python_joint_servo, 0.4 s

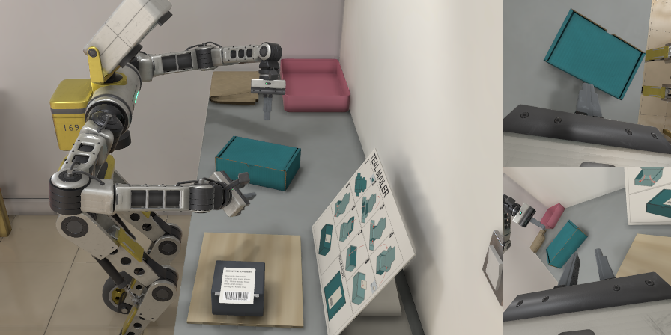R joints 65 98 -74 107 -26 44 -47, 429 -336 164, 54 73 -42, 57 -68 -45, 30. L joints 85 31 -68 76 101 -92 128, 515 96 161, -6 -42 -91, -99 15 0, 0. Torso joints 331. Base. Camera 380 -1558 1001, 4 85 -53, 100 -5 0
right.servo_j([1.130, 1.703, -1.286, 1.876, -0.451, 0.767, -0.820])
right.gripper.move(0.030)
left.servo_j([1.479, 0.535, -1.191, 1.334, 1.765, -1.612, 2.237])
left.gripper.move(0.000)
torso.move(0.331)
base.move(0.000, 0.000, 0.000)

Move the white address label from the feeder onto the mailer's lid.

right.servo_j([1.262, 1.972, -1.650, 1.837, 0.203, 0.767, -1.115])
